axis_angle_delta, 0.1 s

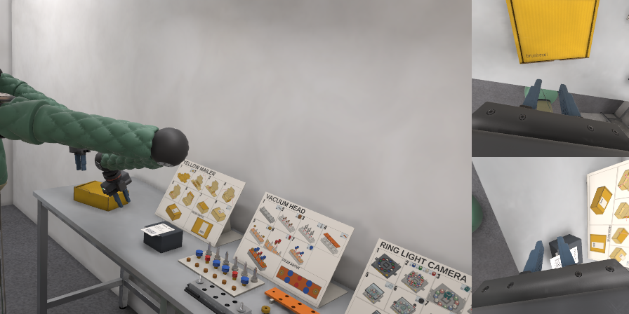R 574 -221 1013, 43 -1 -90, 90 -1 43, 28. L 632 202 1037, 0 -21 -98, -1 -98 21, 35. Base. Camera -514 -1696 1704, 74 62 -25, 66 -74 11

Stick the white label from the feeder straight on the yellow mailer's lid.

right position: 0.5 0.1 -0.3; rotation: -0.12 0.99 -0.06 0.2
left position: 0.5 0.1 -0.3; rotation: -0.14 0.98 0.16 0.2
base: -1.2 1.0 -1.8
